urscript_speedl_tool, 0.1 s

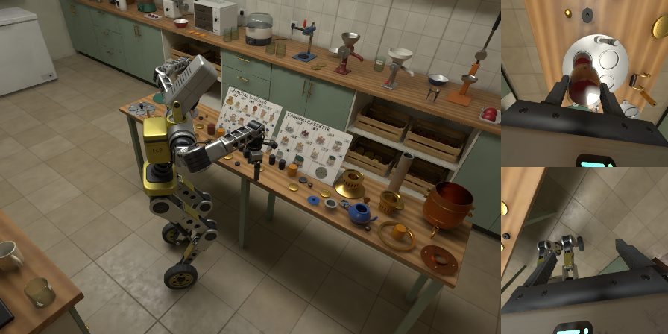R 51 895 1091, 0 100 0, 24 0 -97, 110. L -394 1015 2080, 0 100 0, -78 0 -63, 56. Base. Camera 1195, 3 63 78, 100 -5 0

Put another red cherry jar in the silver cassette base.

speedl(in_tool([0.000, 0.000, 0.000, 0.00, 0.00, 0.00]), a=5) # right
rq_move(0) # right
speedl(in_tool([0.000, 0.000, 0.000, 0.00, 0.00, 0.00]), a=5) # left
rq_move(148) # left
set_base([0.000, 0.000, 0.44])
